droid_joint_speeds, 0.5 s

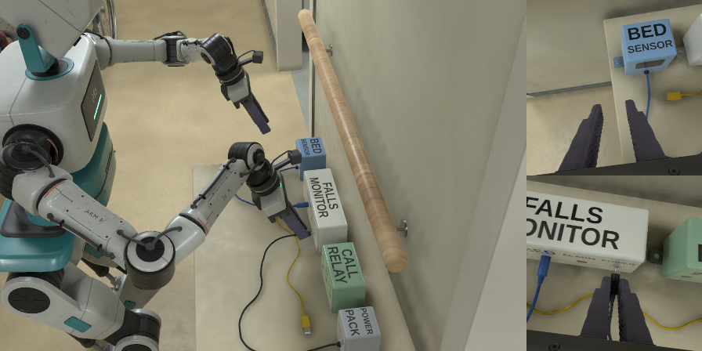R joints 69 37 -71 97 53 -82 54, 589 -172 52, 44 2 -90, 4 -100 0, 11. L joints 64 36 -55 112 53 -104 61, 526 172 121, 42 2 -91, 4 -100 0, 32. Torso joints 273. Base. Camera 487 -1132 1026, 2 77 -64, 100 -6 -4

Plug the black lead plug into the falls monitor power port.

[0.01, -0.04, 0.00, -0.09, 0.00, 0.02, -0.04, 1.00, 0.00, 0.00, 0.00, -0.01, 0.00, 0.00, 0.00, 0.75, 0.000, 0.000, 0.000, 0.000]
